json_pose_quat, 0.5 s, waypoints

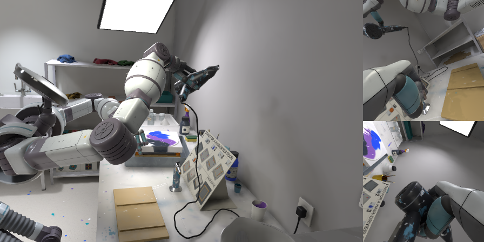R 842 -85 1373, 80 -17 -57, 34 92 20, 60, tips 22 16 153, 31 97 154, 7 96 154. L 607 20 993, 29 -40 -87, -53 69 -49, 0, tips 30 -54 100, 26 -60 154, 9 -54 93. Base. Camera 450 -1344 1560, 25 93 -27, 97 -24 8
{"right": {"position": [0.842, -0.085, 1.373], "rotation": [0.464, 0.198, 0.864, 0.007], "gripper": 0.060, "thumb": [0.022, 0.016, 0.153], "index": [0.031, 0.097, 0.154], "middle": [0.007, 0.096, 0.154]}, "left": {"position": [0.607, 0.020, 0.993], "rotation": [0.077, -0.309, 0.916, -0.243], "gripper": 0.000, "thumb": [0.030, -0.054, 0.100], "index": [0.026, -0.060, 0.154], "middle": [0.009, -0.054, 0.093]}, "base": [0.000, 0.000, 0.000]}

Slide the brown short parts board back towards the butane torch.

{"right": {"position": [0.857, -0.020, 1.373], "rotation": [0.463, 0.178, 0.868, 0.016], "gripper": 0.046, "thumb": [0.024, 0.063, 0.142], "index": [0.029, 0.067, 0.147], "middle": [0.006, 0.080, 0.150]}, "left": {"rotation": [0.077, -0.308, 0.916, -0.244], "thumb": [0.030, -0.055, 0.100], "middle": [0.008, -0.054, 0.093]}, "base": [-0.012, -0.024, -0.044]}
